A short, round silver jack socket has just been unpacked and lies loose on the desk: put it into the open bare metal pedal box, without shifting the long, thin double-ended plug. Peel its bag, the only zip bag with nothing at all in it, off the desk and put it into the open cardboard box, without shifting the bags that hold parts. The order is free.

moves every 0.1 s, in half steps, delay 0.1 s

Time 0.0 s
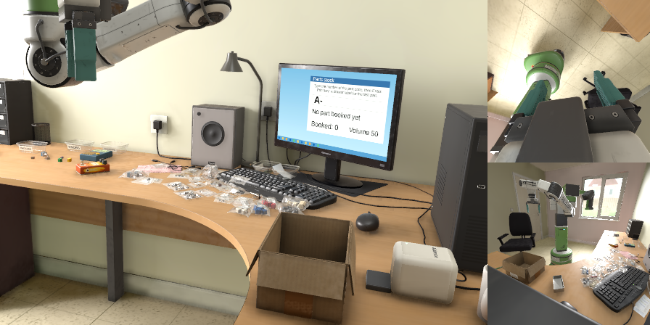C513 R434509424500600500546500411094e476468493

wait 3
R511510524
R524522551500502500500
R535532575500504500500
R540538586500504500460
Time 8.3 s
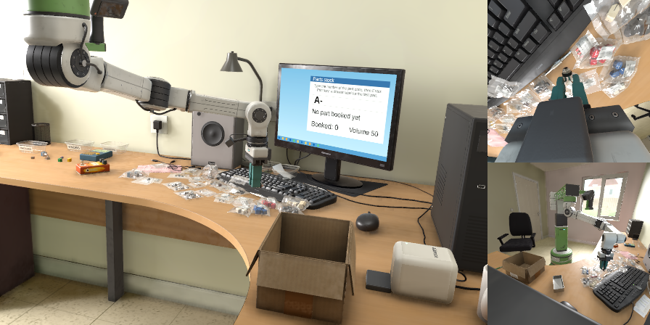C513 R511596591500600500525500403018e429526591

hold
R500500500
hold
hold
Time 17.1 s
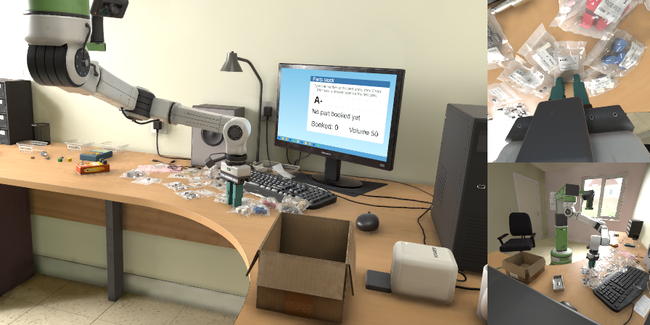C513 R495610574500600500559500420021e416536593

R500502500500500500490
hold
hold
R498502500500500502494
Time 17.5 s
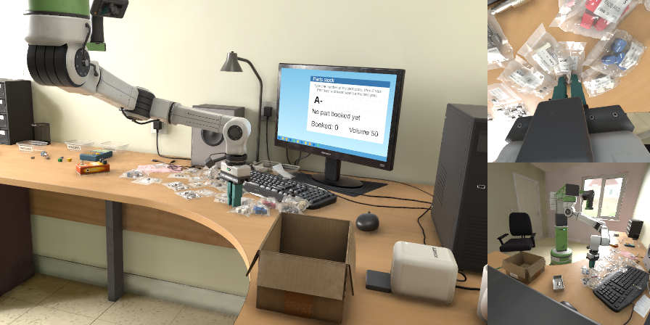C513 R495610574500600500559500419011e416536593

hold
R500502500500500500497
hold
R498502500500500500505
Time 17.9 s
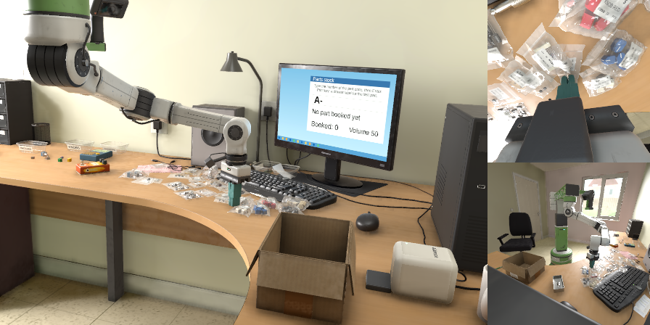C513 R495610574500600500559500419001e416536593

R500498500
R502492500
R504482500500500500497
R508470503
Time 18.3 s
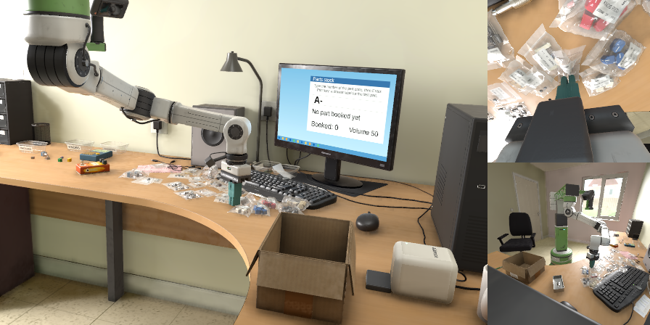C513 R495609574500600500559500419003e416536593

R511460505
R515452506500500500509
R517446506
R517444508
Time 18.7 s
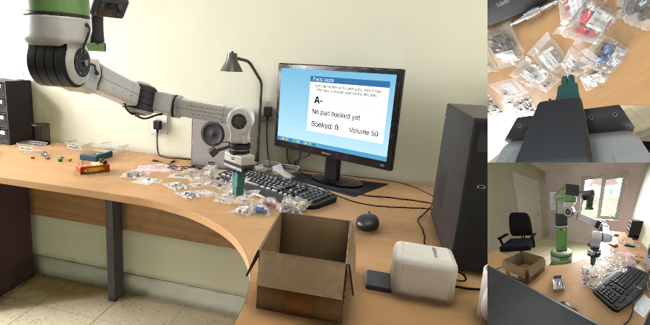C513 R498600575500600500559500419000e417532594

R513454506e516470504
R508476503
hold
R500500500
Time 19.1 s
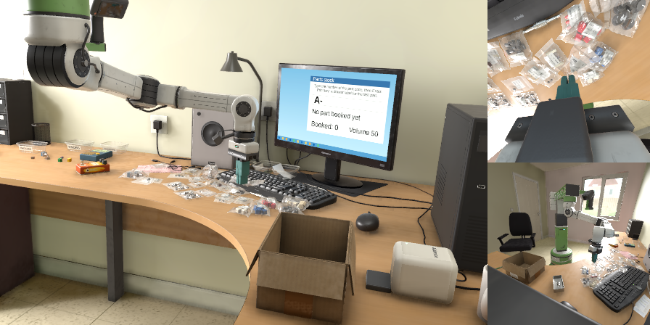C513 R500593576500600500559500419002e420527594

hold
hold
hold
hold
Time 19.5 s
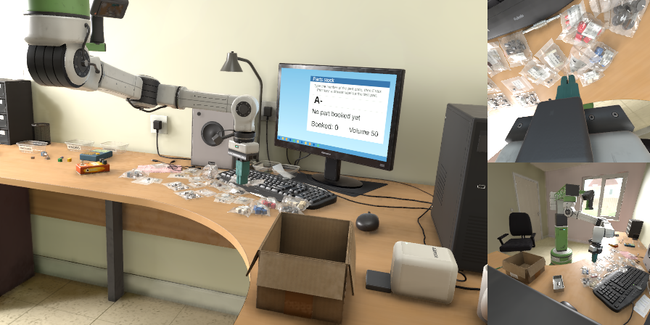C513 R500593576500600500559500419002e420527594

hold
hold
hold
hold
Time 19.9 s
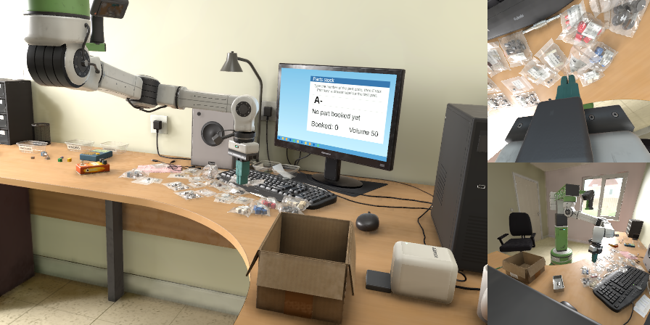C513 R500593576500600500559500419002e420527594

hold
hold
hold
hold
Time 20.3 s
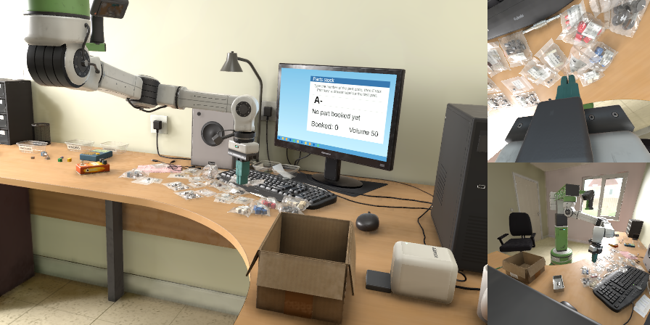C513 R500593576500600500559500419002e420527594

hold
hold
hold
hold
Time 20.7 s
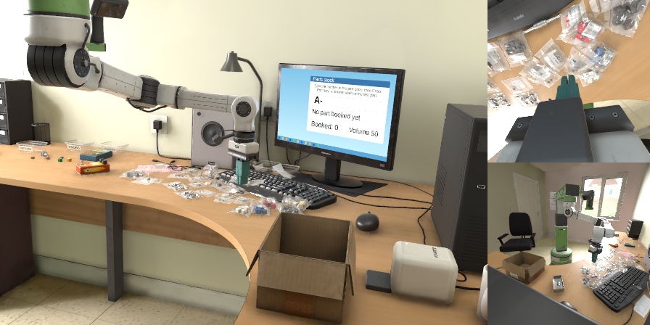C513 R500593576500600500559500419002e420527594

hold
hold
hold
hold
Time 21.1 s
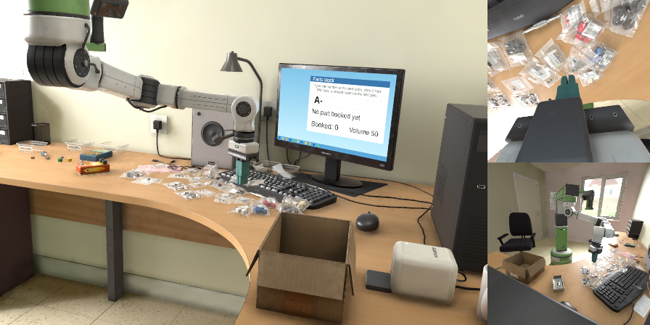C513 R500593576500600500559500419002e420527594

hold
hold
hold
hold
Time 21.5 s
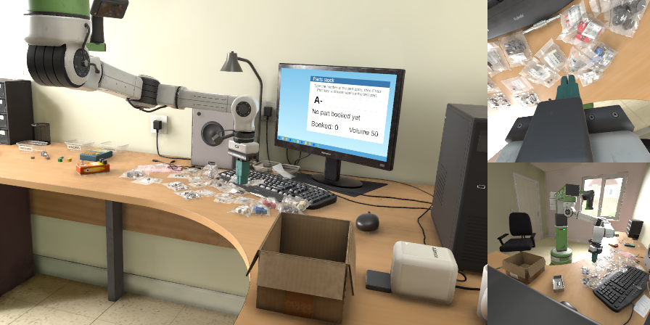C513 R500593576500600500559500419002e420527594

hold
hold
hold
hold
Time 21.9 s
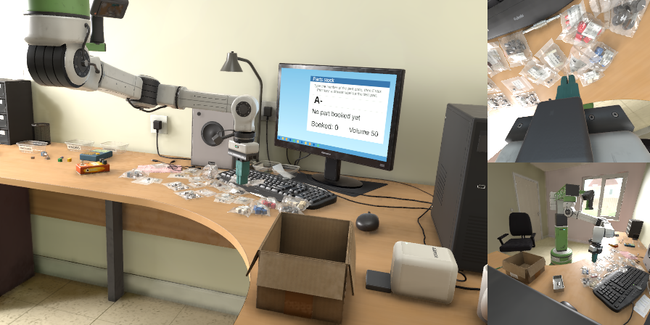C513 R500593576500600500559500419002e420527594

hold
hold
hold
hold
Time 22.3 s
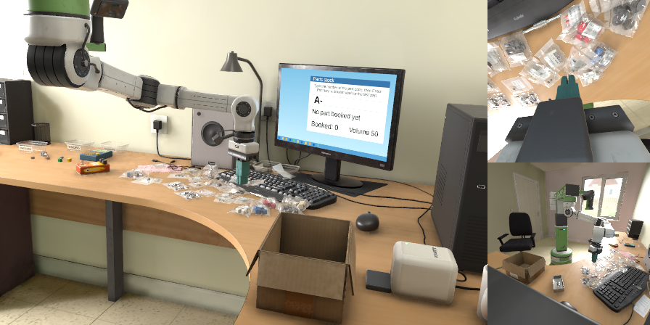C513 R500593576500600500559500419002e420527594

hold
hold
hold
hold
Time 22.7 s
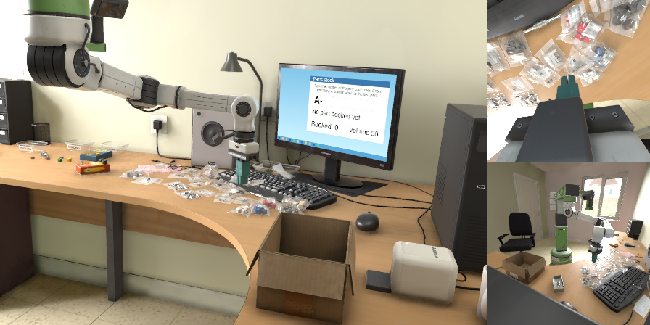C513 R500593576500600500559500419002e420527594

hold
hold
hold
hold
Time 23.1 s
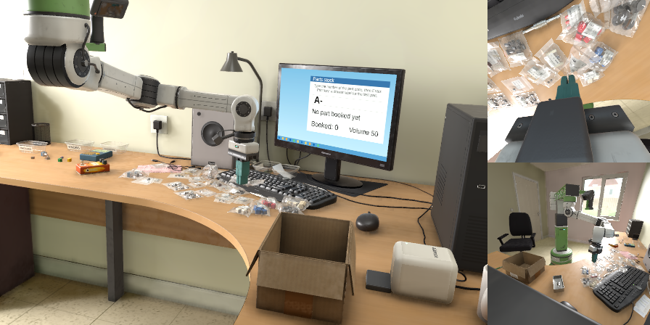C513 R500593576500600500559500419002e420527594

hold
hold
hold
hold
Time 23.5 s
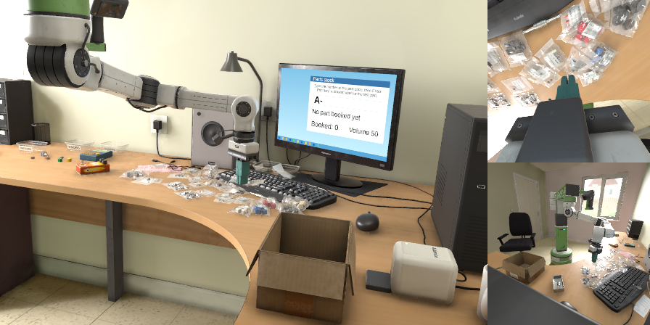C513 R500593576500600500559500419002e420527594

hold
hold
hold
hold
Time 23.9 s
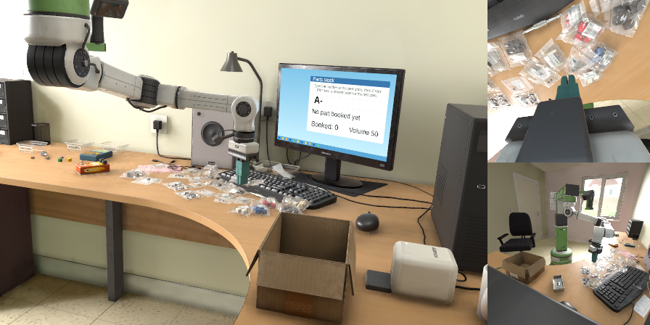C513 R500593576500600500559500419002e420527594

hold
R504486482500504500500
R508470465500510500500
R513456447500516500500
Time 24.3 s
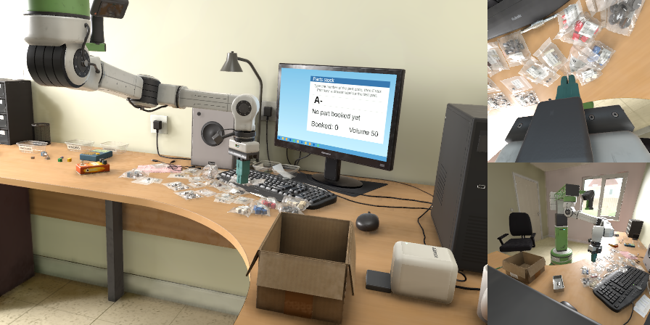C513 R501591573500600500557500418002e420526594

R514448437500518500500
R517440426500522500500e539468491
R518436420500524502500e546462488
R519440412500524502500e557466479
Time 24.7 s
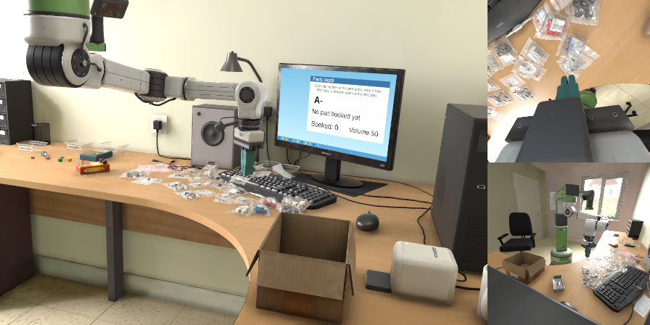C513 R505578557500600500543500410002e430519592

R519450408500524500500e558472475
R522460402500524500500
R522468400500524500500
R523480396500524500500
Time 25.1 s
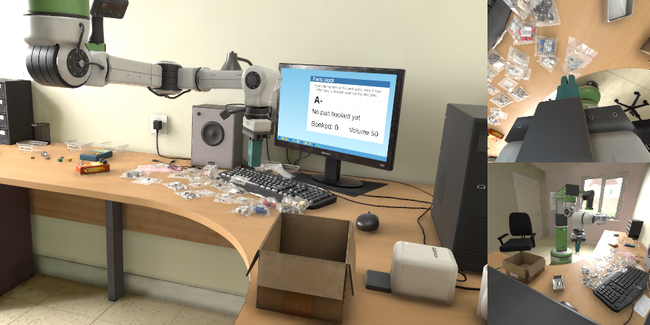C513 R509569540500600500529500404002e439515588

R523488396498524500500e567492450
R525496394498526500500e567492444
R525498394500526500500e566494440
R525500394500524500500e565498433
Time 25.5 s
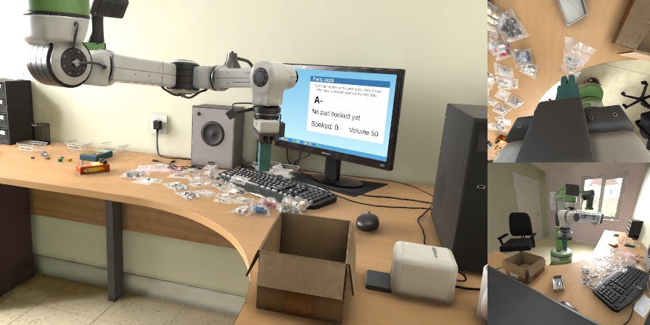C513 R514567515500600500508500400002e457513574

R523500394500524500500e561500429
R523500394500524500500e558500424
R523500394500524498500e554498422
R523498394498524498500e550498418
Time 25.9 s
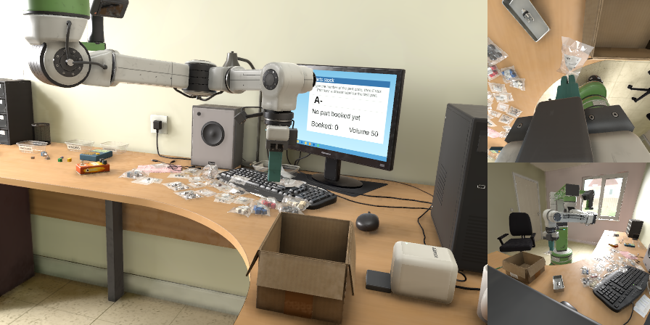C513 R520567492500600501490500400002e470513558

R523498394498524500500e545496417
R525500394500522500500e541494410
R525504396500516500500e538496404
R523514398500510498500e530504407
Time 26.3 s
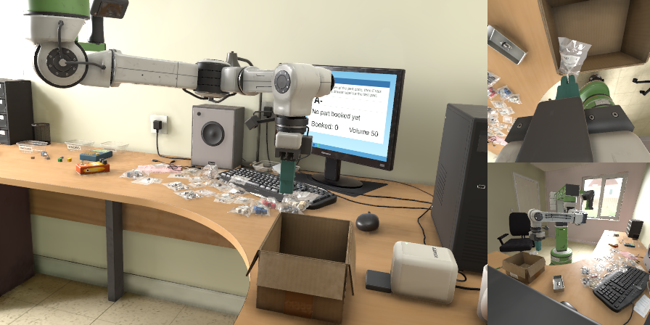C513 R525568470499600500475500403002e479512538

R520530406e523510410
R515562429
R509586457
R504600482
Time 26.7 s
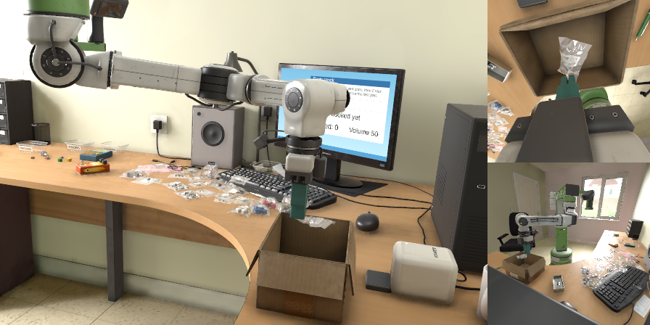C513 R528577455500600500473500404002e482515525

R501598494
R500588500e493542491
R500574500e493532491
R500556500
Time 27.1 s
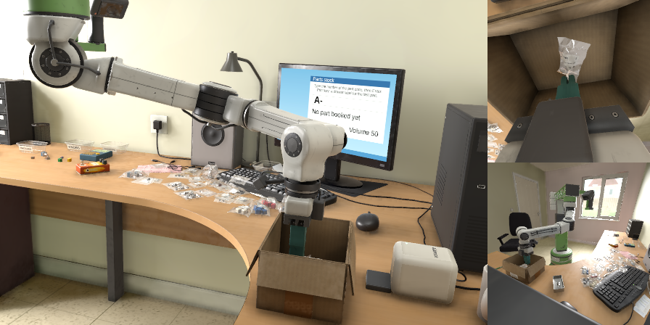C513 R529597454500600500473500404002e481526520

R500540500500500500534
R500520500
R500504500
hold
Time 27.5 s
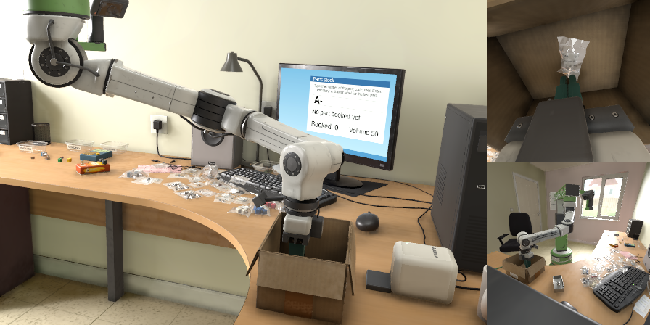C513 R529604454500600500473500404010e480530519

hold
hold
hold
hold
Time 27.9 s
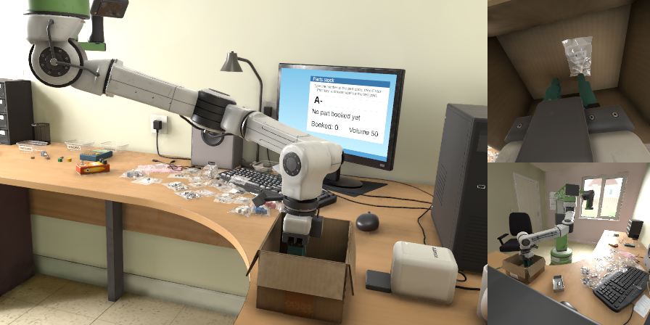C513 R529604454500600500473500404036e480530519

hold
hold
R500486500
R500470500
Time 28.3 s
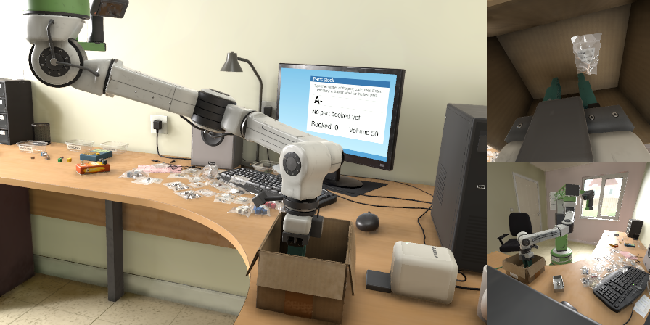C513 R528604454500600500473500404036e480530519

R500450500
R500434500
R500418500e508454513
R500410500e509448511
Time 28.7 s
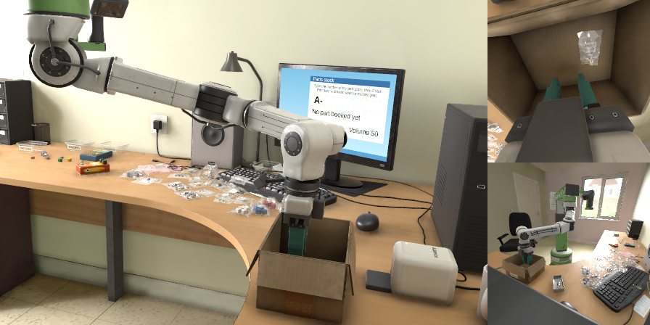C513 R529592454500600500474500404036e481526521

R498412502e507452509
R500420500e503458508
R500436500
R500452500
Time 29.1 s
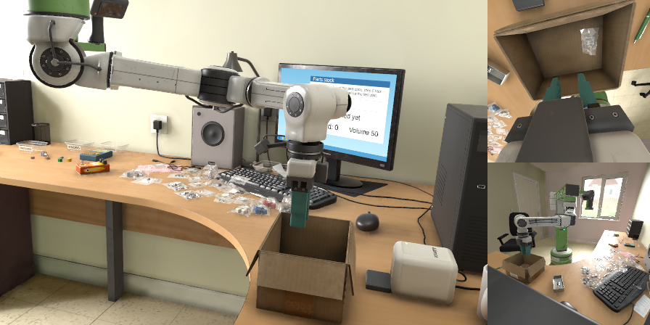C513 R529573454500600500474500404036e483514523

R500474500
hold
hold
hold
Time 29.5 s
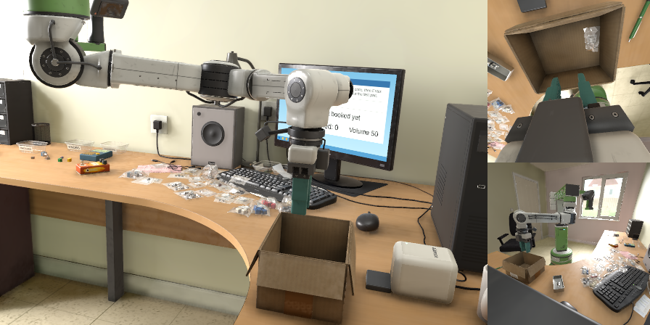C513 R529570454500600500473500404036e483513523

hold
hold
hold
hold
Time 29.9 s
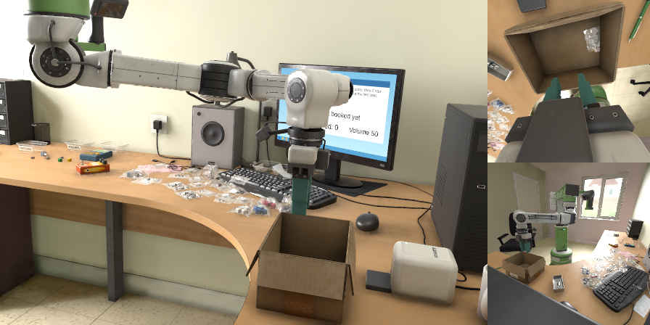C513 R529570454500600500473500404036e483513523

R498500500
hold
R500500500
hold
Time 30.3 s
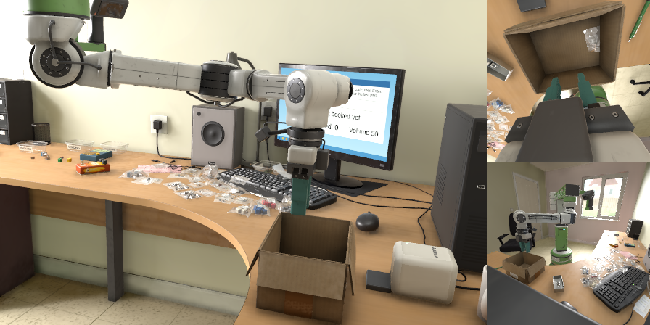C513 R528570454500600500473500404036e483513523

hold
hold
hold
hold
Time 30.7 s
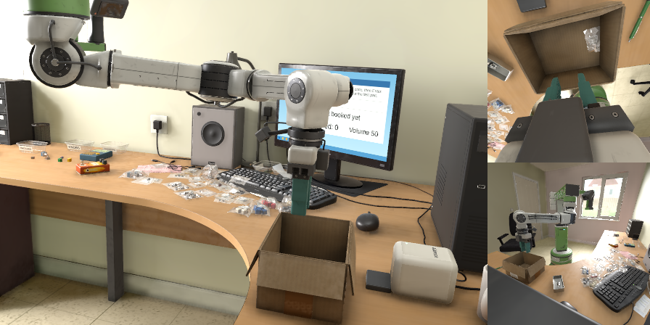C513 R528570454500600500473500404036e483513523

hold
hold
hold
hold
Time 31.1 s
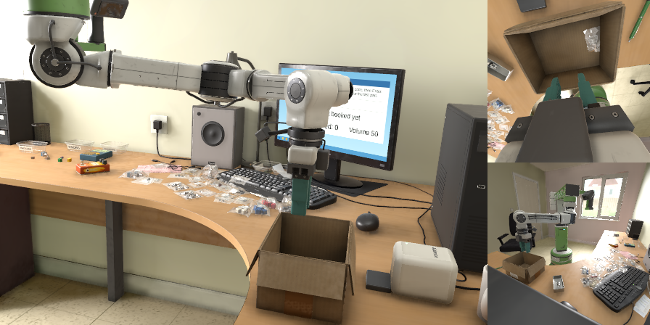C513 R528570454500600500473500404036e483513523

hold
hold
hold
hold
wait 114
done
